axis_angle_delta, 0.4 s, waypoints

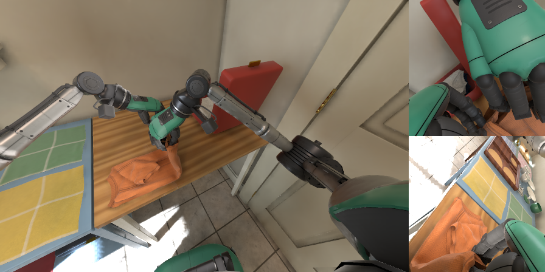R 445 -14 944, 21 -4 -98, -14 99 -7, 0, tips 16 42 123, 21 58 126, 4 57 126, -13 51 121, -27 52 110. L 538 8 946, 3 -15 -99, -22 96 -15, 0, tips 16 -44 122, 22 -58 125, 4 -57 124, -13 -51 122, -28 -53 110. Base. Head -17 38. Camera 144 -25 1281, 66 -23 -71, -29 -96 4

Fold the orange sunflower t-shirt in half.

right position: -0.1 0.6 0.3; rotation: -0.78 0.46 0.43 0.3; gripper: 0.0; thumb: 0.0 1.1 -0.5; index: 0.0 -1.0 -0.4; middle: 0.0 -0.4 -0.3; ring: 0.0 0.0 0.0; little: 0.0 0.1 0.0
left position: -0.1 0.5 0.4; rotation: 0.38 0.91 -0.16 0.2; thumb: 0.3 -2.7 -1.5; index: -0.2 1.8 -0.8; middle: 0.0 0.7 -0.3; ring: 0.0 -0.1 0.0; little: 0.0 -0.1 0.0
base: 0.0 0.1 0.0
head: 0.1 0.1
